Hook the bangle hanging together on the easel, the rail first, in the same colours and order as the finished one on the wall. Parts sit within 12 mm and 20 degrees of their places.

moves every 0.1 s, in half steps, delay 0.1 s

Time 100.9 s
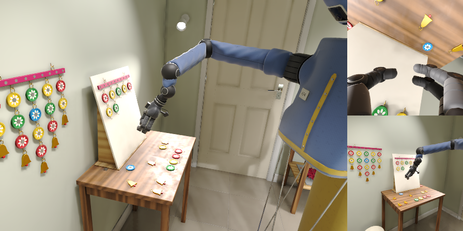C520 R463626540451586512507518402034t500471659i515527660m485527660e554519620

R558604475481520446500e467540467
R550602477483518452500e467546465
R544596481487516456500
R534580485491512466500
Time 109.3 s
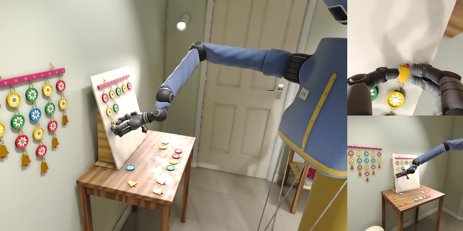C520 R429620532410538523486524404024t500475659i515518660m485523661e542523607

R540490495500500496500t500491501i500513500m500509499
R552492499500500492500t500491501i500511500m500509499
R562500513500500482500e527522534
R573508529497498470500t500497500e535512543
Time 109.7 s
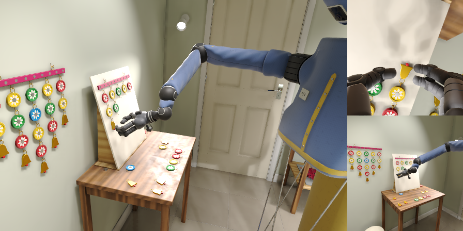C520 R436619531411541522487524404041t500467660i515530660m485531660e545526611

R583518548497496458500t500500499m500501500e547496551
R589532566497496450500t500500499e555490557
R590538578495496444500e563486561
R588546582495494444500e563492561
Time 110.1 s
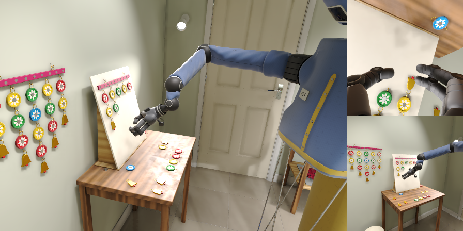C520 R453624541425563518497524403047t500464659i515534660m485534660e555526622

R580552585493492444500e561498555
R578558587493492444500e553502545
R574562587493492446500e545504535
R568564585491492448500
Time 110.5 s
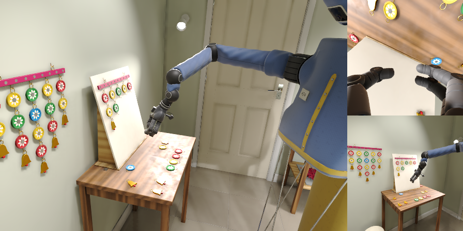C520 R472637559454588511510518402047t500464659i515534660m485534660e568525634

R561570581491492450500
R555570573491492454500
R545566559493494464500
R533558545496496474500
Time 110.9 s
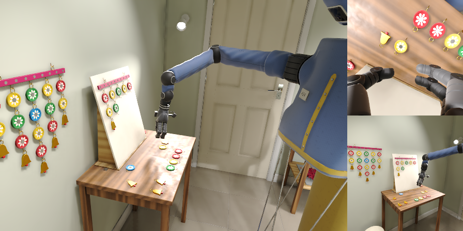C520 R486652576487599503521505402047t500464659i515534660m485534660e574528638

R523548528498498484500
R514538516e492514494
R508524506
R504512500
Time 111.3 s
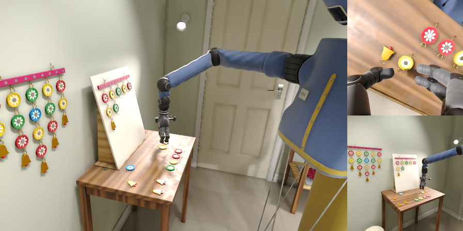C520 R491664583500600500523500403047t500464659i515534660m485534660e573532637

R504506498
R502502498
hold
hold
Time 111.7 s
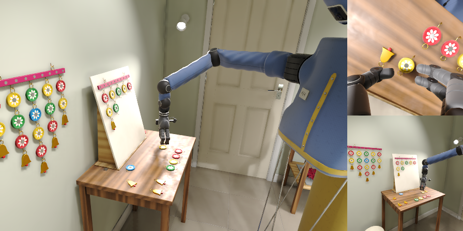C520 R492666584500600500523500403047t500464659i515534660m485534660e572533637

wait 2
R504506498
R504516496
R504528496
R504534496500502500500
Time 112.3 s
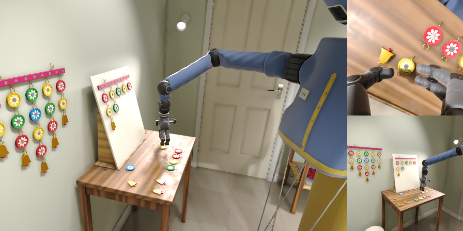C520 R492668583500600500523500403047t500464659i515534660m485534660e572534637

R504532498
R502524498
R502514498
R502506498
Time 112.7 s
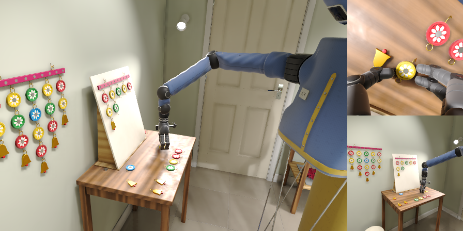C520 R492675583501600500522500402047t500464659i515534660m485534660e571537635

hold
hold
Rt500503500i500496500m500496500
Rt500504500i500495500m500495500
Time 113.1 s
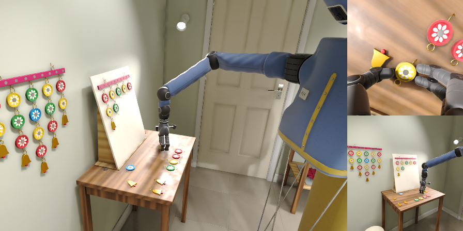C520 R492677583500600500522500402047t500464659i515534660m485534660e570538635

Ri500495500
Ri500500501m500501500
Rt500507498i500496499m500497499
Rt500512495i500492496m500492497
Rt500515494i500488495m500489496
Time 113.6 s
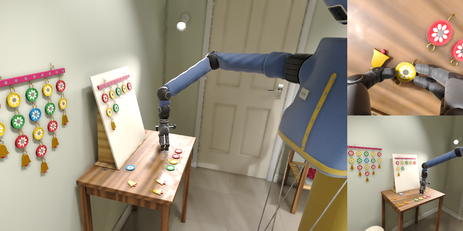C520 R492677583500600500522500402040t500468659i515531660m485531660e570538635

Rt500513495i500489495
Ri500488496m500488496
Rm500489496
Rt500512495i500489496
R502498500m500490496
R502486500t500511495i500490496
R502468500500500502500e506486506
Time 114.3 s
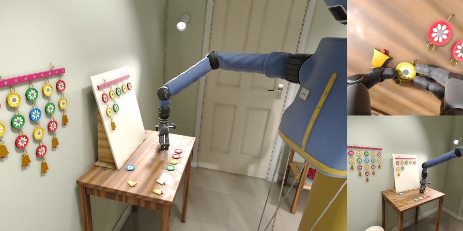C520 R492676583500600500522500402039t500469659i515530660m485530660e570538635

R498440500500500504500e514474512
R496414502502498508500m500491497e526468520
R488390506504498516500t500510496e539464529
R484378512506496524500i500491497e551462533
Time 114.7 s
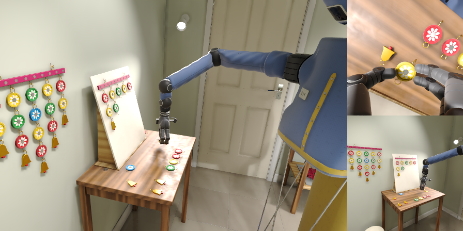C520 R491662584495600501523502403039t500469659i515530660m485530660e574533638

R476370516509496532500e563466539
R468368521511496536500m500492497e565468537
R462370523511496538500i500492497
R458374523513496540500
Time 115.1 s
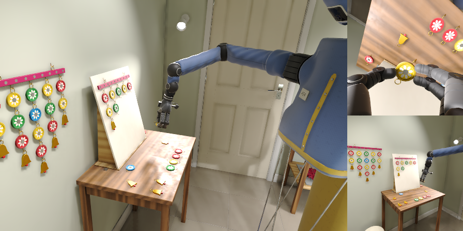C520 R484635588472596507524514404039t500469659i515530660m485530660e587524646

R450378525513496542500t500509496
R442382527513496544500
R433390531515494546500e546498521
R425402531515494546500
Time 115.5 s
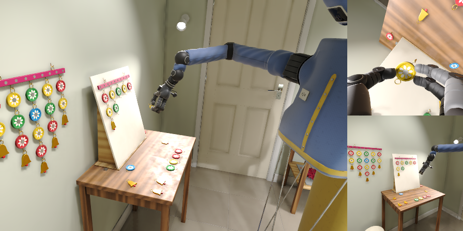C520 R472609595444582514520530407039t500469659i515530660m485530660e599523652

R419424530513496540500
R422450527511498532500
R434474521508498524500
R450490513504498516500
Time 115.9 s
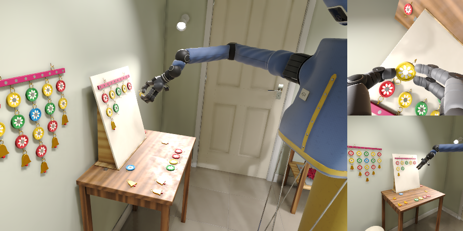C520 R454595602425563519513543411039t500469659i515530660m485530660e603523654

R468498507
R482500502
R494500498
R498498498
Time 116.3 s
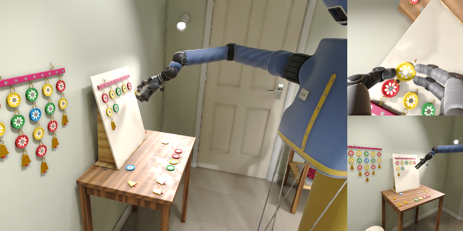C520 R448595604423560519512544411039t500469659i515530660m485530660e602524653

hold
hold
R502498498
hold
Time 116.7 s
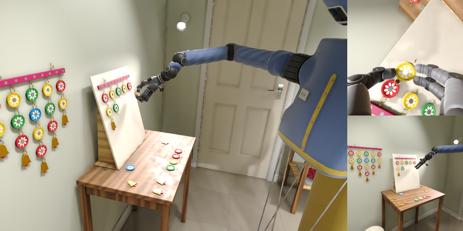C520 R448595604422560519512544411039t500469659i515530660m485530660e602524653

hold
R496498498502502502500
R488502500504502502500
R486504500e482492494
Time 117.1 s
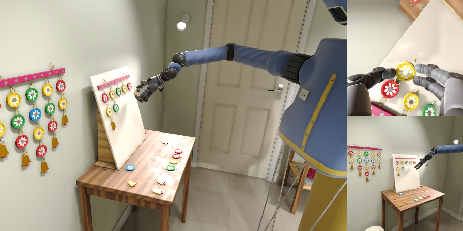C520 R447596604422559520511545411039t500469659i515530660m485530660e601524653

R488502500e486494496
R490500500
R494502500
R494500498502500504500
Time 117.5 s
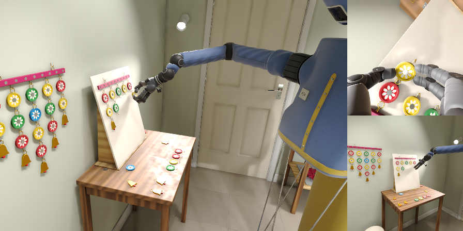C520 R444597605422559521511546412039t500469659i515530660m485530660e599523652

R496502498502500510500
R498504498504500516500
R498506500504500520500
R498508498504500522500
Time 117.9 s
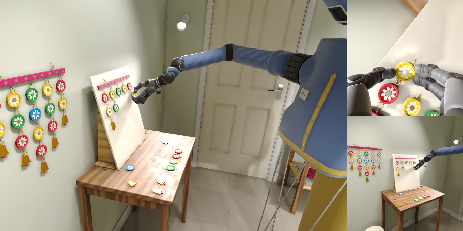C520 R442599605417551523506549413039t500469659i515530660m485530660e600526653

R498506500504500522500
R500506498504500520500
R502504498504500514500
R504502498502500508500
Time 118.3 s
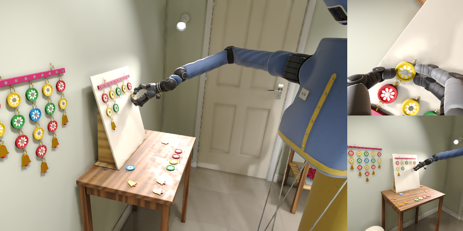C520 R442600605412540524500552414039t500469659i515530660m485530660e602529653

hold
hold
hold
Rt500507497i500494498m500495498
R502498498t500502499i500498499m500498499
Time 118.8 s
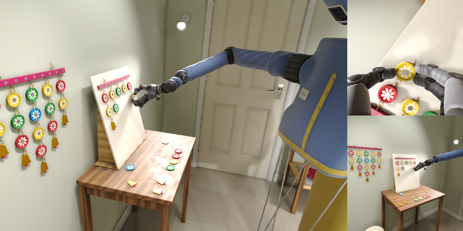C520 R442601605411538525499552415039t500469659i515530660m485530660e603530654

R504498498t500499500i500501500m500501500
R506496496t500498500i500502500m500502500
R516492494t500496500i500504500m500504500
R528490491t500501500i500499500m500500501
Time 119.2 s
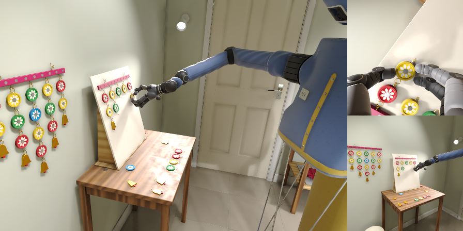C520 R442601605411538525499552415041t500468659i515531660m485531660e603530654

R542492489498500496500t500505498i500497499m500497499
R552498489496500490500t500504500i500497500m500497500
R562510487492500480500t500503499i500498499m500498499
R570528487485502468500t500500501i500498500m500498500e514486504
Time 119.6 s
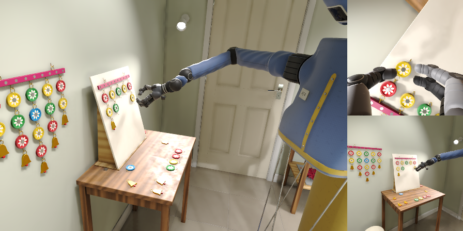C520 R451601603413543524501550414037t500471658i515530660m485530660e608530656

R578546489481506458500t500502499i500498499e498482498
R580562491481508450500t500505498i500495499m500495499e480484492
R582578493479508444500t500501499i500499500m500499500e470486489
R584592494477510440500t500498501i500501501m500500501e462486485
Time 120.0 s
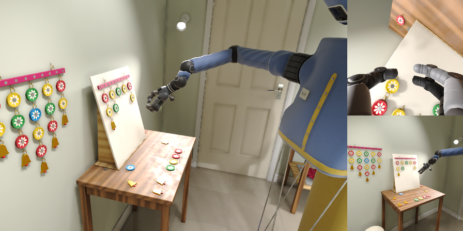C520 R468613601430569518511536407031t500474657i515527659m485527659e609528656

R582600496479512438500i500502501
R578606497481512436500
R570610497481512440500
R562610497483510444500
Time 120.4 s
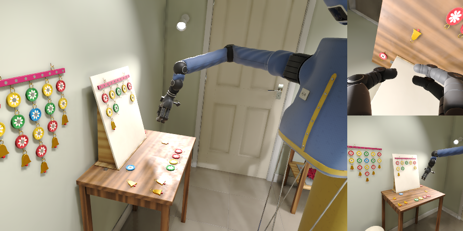C520 R485636600466594509515515402035t500471659i515528660m485528660e600526653

R552602497487508452500e429516465
R540590497491508462500e433516467
R528570497494506474500e451520473
R518554498e470522487
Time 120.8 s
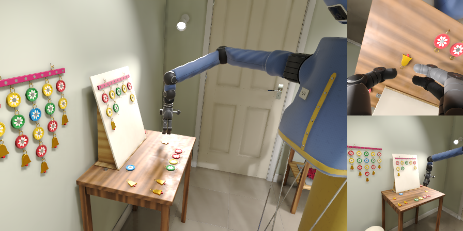C520 R496658599497600501511501401035t500471659i515528660m485528660e587529647

R512536498500500496500
R508520498
R504510498
R502504498
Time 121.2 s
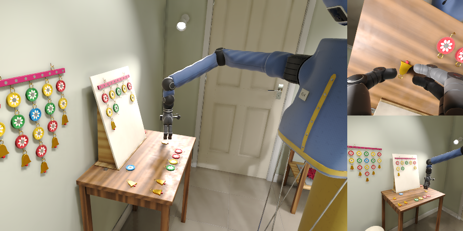C520 R498665599500600500510500401035t500471659i515528660m485528660e584532644

R502500498
hold
hold
R502498498
R502506498500504500500
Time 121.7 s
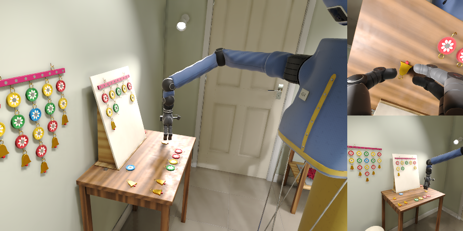C520 R498666599500600500511500401035t500471659i515528660m485528660e584533644

R502516498500506500500
R502526498500506500500
R502532498500506502500
R502530498
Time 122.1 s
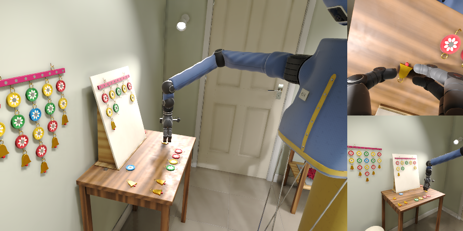C520 R498671599500600500507500400035t500471659i515528660m485528660e583534644

R502524498
R502514498500500500500
R502508498
hold
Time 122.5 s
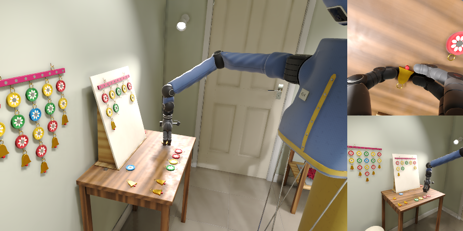C520 R498676599500600500506500400035t500471659i515528660m485528660e581537643

hold
Rt500505500i500496500m500495500
Rt500506500i500489500m500489500
Rm500495500
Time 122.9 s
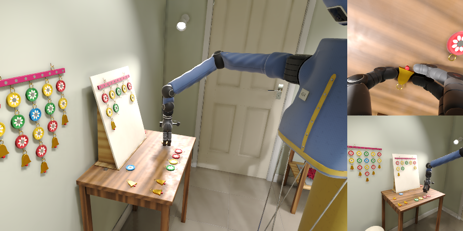C520 R498677599500600500506500400030t500473659i515526660m485525660e581537643

Rt500498500i500495500m500499500
Rt500500499m500497498
Rt500506496i500497497m500492496
Rt500512494i500492496m500488495
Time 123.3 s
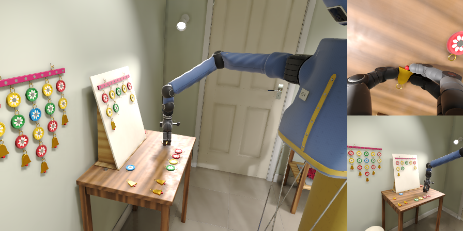C520 R498676599500600500506500400024t500474658i515519660m485522660e581537643

Rt500513493i500491495m500488494
Rt500513495i500491497m500486494
Rt500510496i500494498m500488495
hold
Rt500511495i500493497m500487494
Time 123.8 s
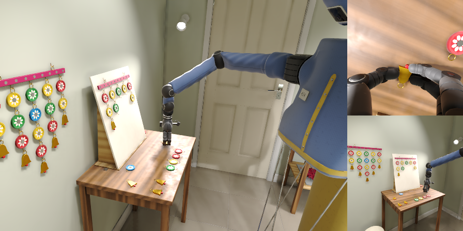C520 R498676599500600500506500400020t500476658i515516659m485521661e581537643

Rt500512494i500492496
R502498498t500513494m500486493
R502486498
R502468498
R498438498t500509496i500494498m500489495e504474504
R492414498500500502500t500508497i500495498m500490496
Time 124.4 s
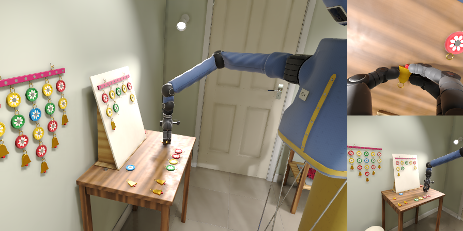C520 R498674599500600500505500400020t500476658i515516659m485521661e582536643

R482396496502500508500t500508496
R478392496504502516500t500509495i500494497m500489495
R466384497509502528500t500510495
R454378497511502540500m500488494e555474527
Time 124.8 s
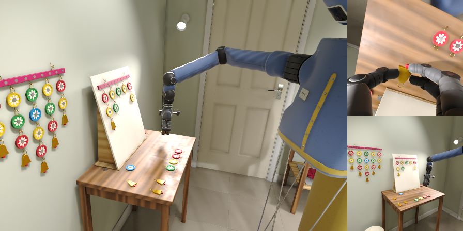C520 R494654599493600501505502400020t500476659i515516659m485521661e588529647

R442380497513502550500e557480527
R432386497513502556500e554492525
R422402497513502560500
R414418500513502562500
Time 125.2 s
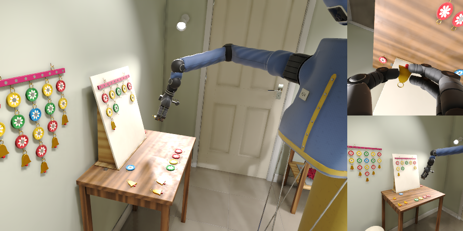C520 R481629599461591510501512401020t500476659i515516659m485521661e599525652

R416440504511500556500
R424462505509500548500
R440480507507500536500m500489495
R456494507504500524500
